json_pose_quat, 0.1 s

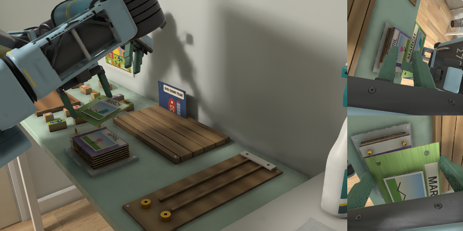R 391 60 917, 25 -5 -97, 97 7 25, 103. L 526 56 995, -49 -60 -63, -76 -6 65, 24. Base. Camera 40 -853 1278, 52 76 -39, 81 -58 -5
{"right": {"position": [0.391, 0.060, 0.917], "rotation": [0.111, 0.680, 0.721, 0.067], "gripper": 0.103}, "left": {"position": [0.526, 0.056, 0.995], "rotation": [0.432, 0.727, -0.534, -0.023], "gripper": 0.024}, "base": [0.000, 0.000, 0.000]}

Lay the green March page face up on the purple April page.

{"right": {"position": [0.384, 0.058, 0.897], "rotation": [0.047, 0.695, 0.717, 0.029], "gripper": 0.097}, "left": {"position": [0.541, 0.072, 0.994], "rotation": [0.370, 0.750, -0.549, 0.017]}}
